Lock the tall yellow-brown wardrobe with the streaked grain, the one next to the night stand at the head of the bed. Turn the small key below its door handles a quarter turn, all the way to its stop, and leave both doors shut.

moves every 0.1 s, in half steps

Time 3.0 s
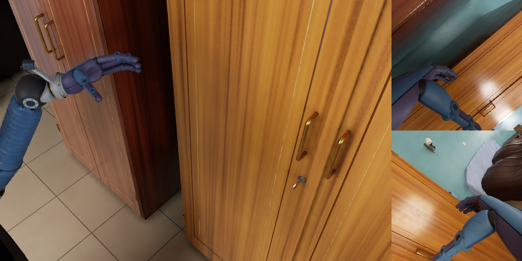C548 R552637277525491596596511476116t515473639i523611642m506611642r489611637e439714172 L451656436583483447447508415116t515527639i523389642m506389642r489389637e326769440

R497496501 L497496501
L503498495509498500500t500497501i500504500m500504500r500504500
L511502487523498502500t500494502i500507500m500507500r500507500
L529506472542496505500t500491502i500510500m500510500r500510500
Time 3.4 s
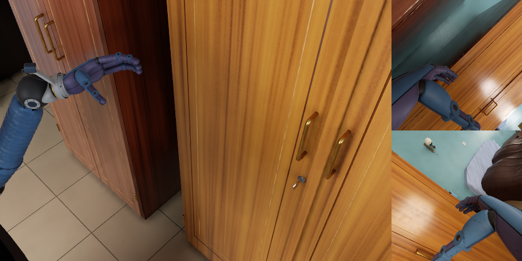C548 R553638278525491596596511476116t515473639i523611642m506611642r489611637e439714172 L452657435583487446448513416116t515524640i523393642m506393642r489392637e326768442

L549512455561494507500t500490501i500511500m500511500r500511500
R496496498 L562518441572494508500t500491503i500511500m500511500r500511500
L567520435574494507500t500491501i500511500m500511500r500511500
L568520433574494507500t500489500i500511500m500511500r500511500
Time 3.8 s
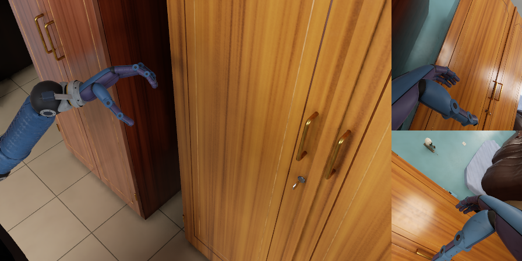C548 R553638277525491596596511476116t515473639i523611642m506611642r489611637e439714172 L465662424586517451450548428091t515512643i523407642m506407642r490406637e331759453

L569522431573494509500t500488500i500511500m500511500r500511500e559442553
L571522432573494509500t500495499i500511500m500511500r500511500e568438548
L571522430573494509500t500496500i500511500m500511500r500511500e577438539
L571524430573492509500t500496498i500511500m500511500r500511500e585436532
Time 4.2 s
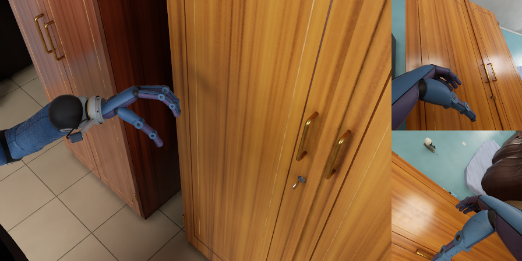C548 R553637277525491596596511476116t515473639i523611642m506611642r489611637e439714172 L482670410585546476448578464066t515504643i523423642m506422642r490422637e344747463

L572524428574492507500t500493499i500511500m500511500r500511500
L572526428574494507500t500494501i500505500m500505500r500505500
L572526428573494509500t500493501i500504500m500504500r500504500
L571528430573494509500t500491501m500502500e600422508
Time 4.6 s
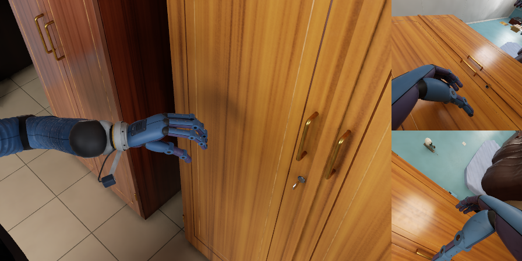C548 R553638277525491596596511476116t515473639i523611642m506611642r489611637e439714172 L498677397583556508444583505049t515495644i523431642m506431642r490430637e363734467

L573530431573494509500t500489501e603418503
L575530432573494509500t500496501i500503500m500502500e604418492
L577532433573494509500t500487502i499508498m500504499e605418480
L578532435573494509500t500499500i500499500m501500500e602416472
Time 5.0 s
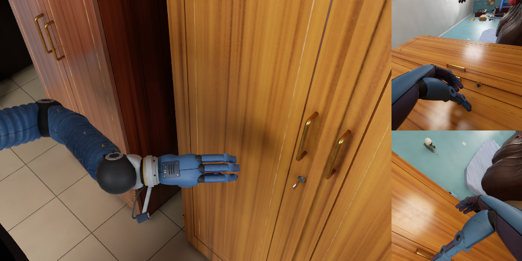C548 R553638277525491596596511476116t515473639i523611642m506611642r489611637e439714172 L515684385578548541438565543033t515484645i522437641m506434642r490431637e384717466

L577534437573494509500t500496500i500501500m500501500e600418464
L579534443572494508500t500503499i501495501m500498501e599418457
L582536446572494508500e596418449
L578532458572494508500e586420446
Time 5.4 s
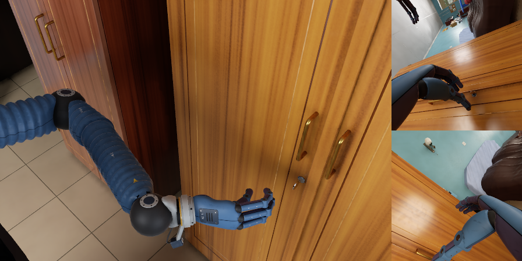C548 R553638277525491596596511476116t515473639i523611642m506611642r489611637e439714172 L532691375573524564432531566037t515485645i523432642m506433642r490431637e404700458

L569526471573494509500m500499500e575416450
L553518488560494509500e554430462
L533508500539496506500e530468475
R496494503 L516500508521498503500e511498486
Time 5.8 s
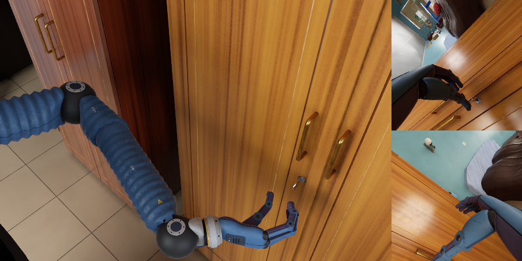C548 R553637277525491596596511476116t515473639i523611642m506611642r489611637e439714172 L542693373569502572428503569038t515485645i523432642m506432642r490431637e415686450

R496496503 Le504510491
hold
hold
hold
hold
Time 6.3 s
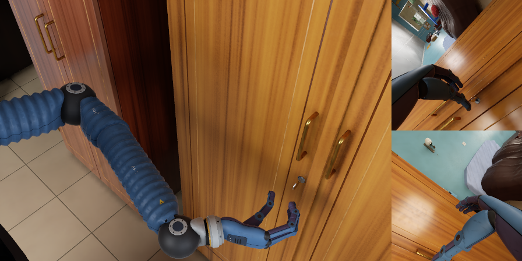C548 R553638277525491596596511476116t515473639i523611642m506611642r489611637e439714172 L543694374569500572428500569038t515485645i523432642m506432642r490431637e415687450

hold
L496494500
hold
L496494500
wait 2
L507498512t500499500i500501500m500502500r500501500
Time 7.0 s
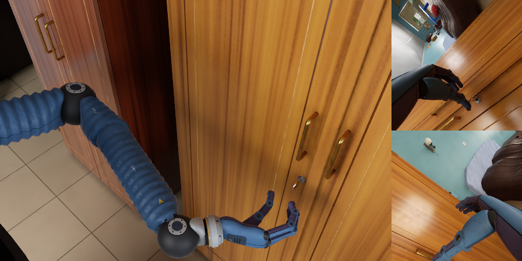C548 R553638278525491596596511476116t515473639i523611642m506611642r489611637e439714172 L542693374569500572428500569038t515485645i523432642m506432642r490431637e415687450

L521500526t500496500i500505500m500506500r500505500
L530500534
L533498538t500495500i500505500m500506500r500505500e501494503
L530498534t500495500i500505500m500506500r500505500e502490501
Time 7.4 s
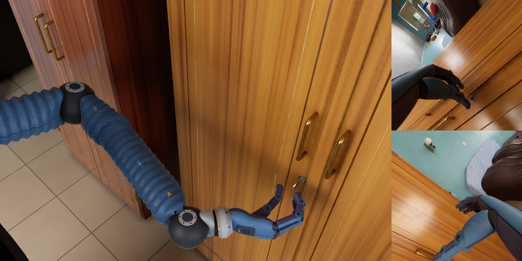C548 R553638278525491596596511476116t515473639i523611642m506611642r489611637e439714172 L547694379569500572428500569030t515482645i523436642m506437642r490436637e415687451

L525498530502502501500t500495500i500505500m500506500r500505500
L517494519t500495500i500505500m500506500r500505500
L511496514t500495500i500505500m500506500r500505500
Lt500496500i500505500m500506500r500505500
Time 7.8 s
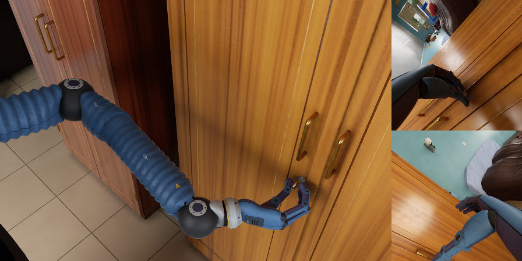C548 R553638277525491596596511476116t515473639i523611642m506611642r489611637e439714172 L553694385570500572428499570016t515475645i523443642m506446643r490442637e414685452

Lt500496500i500505500m500506500r500505500
Lt500496499i500505500m500506499r500505500
Lt500496499i500505500m500506499r500505500
Lt500501500i500505500m500501499r500505500
